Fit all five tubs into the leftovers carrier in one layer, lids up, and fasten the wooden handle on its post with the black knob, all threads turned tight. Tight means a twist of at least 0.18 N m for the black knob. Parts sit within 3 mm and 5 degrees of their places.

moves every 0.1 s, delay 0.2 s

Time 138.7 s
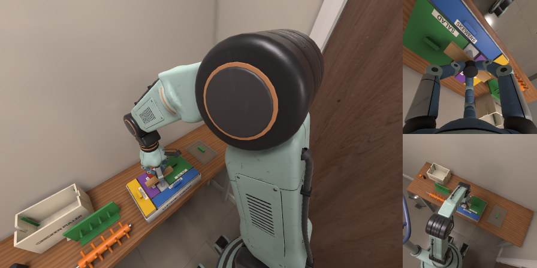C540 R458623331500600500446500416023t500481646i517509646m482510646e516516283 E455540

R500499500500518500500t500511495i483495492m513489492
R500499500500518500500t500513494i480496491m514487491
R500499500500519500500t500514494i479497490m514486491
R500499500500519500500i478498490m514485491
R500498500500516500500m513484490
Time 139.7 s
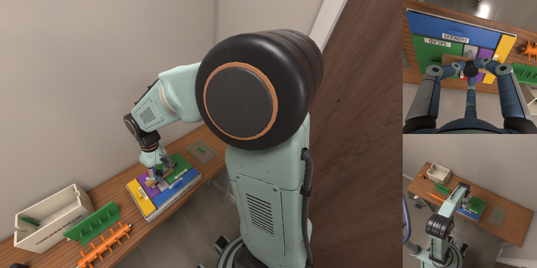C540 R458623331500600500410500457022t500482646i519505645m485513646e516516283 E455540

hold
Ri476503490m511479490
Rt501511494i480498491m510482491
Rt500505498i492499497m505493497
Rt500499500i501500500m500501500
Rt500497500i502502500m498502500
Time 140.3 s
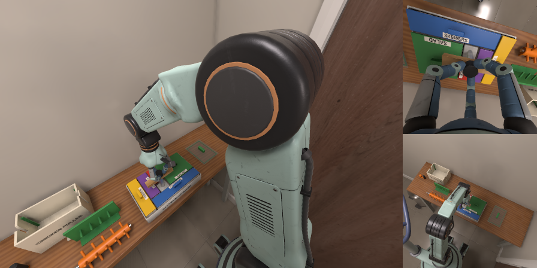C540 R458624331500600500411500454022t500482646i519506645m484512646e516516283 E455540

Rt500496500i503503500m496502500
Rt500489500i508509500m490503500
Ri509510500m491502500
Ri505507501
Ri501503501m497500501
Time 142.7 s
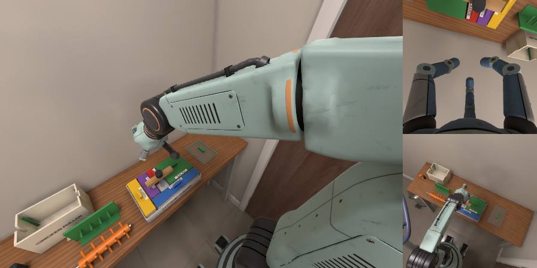C540 R452588336452577541419478446046t500469646i527515647m473515647e547511257 E455540

hold
R500500500
hold
hold
hold
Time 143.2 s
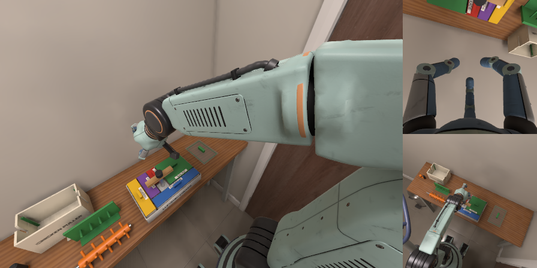C540 R452586336449574544420477445046t500469646i527515647m473515647e548511256 E455540

hold
hold
hold
hold
hold
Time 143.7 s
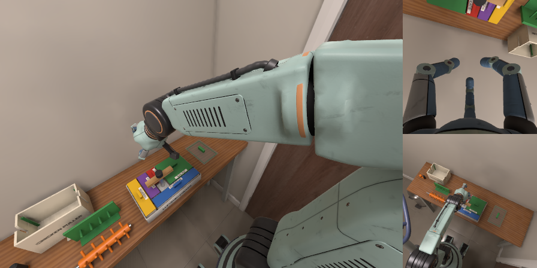C540 R452586336449574543420477445046t500469646i527515647m473515647e548511256 E455540

done
